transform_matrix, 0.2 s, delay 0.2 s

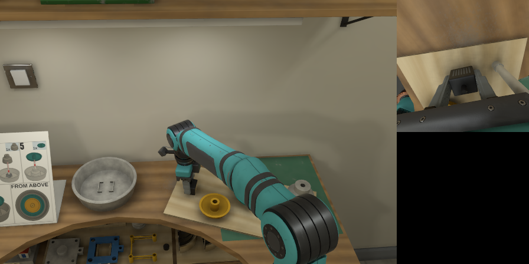R 540 456 34, 2 -10 -99, 99 12 0, 45. Camera -332 165 1034, 74 22 -64, 31 -95 3
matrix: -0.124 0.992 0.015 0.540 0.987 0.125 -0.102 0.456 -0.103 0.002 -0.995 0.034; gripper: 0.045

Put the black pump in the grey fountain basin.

matrix: -0.175 0.984 0.022 0.527 0.980 0.176 -0.095 0.454 -0.098 0.005 -0.995 0.055; gripper: 0.035
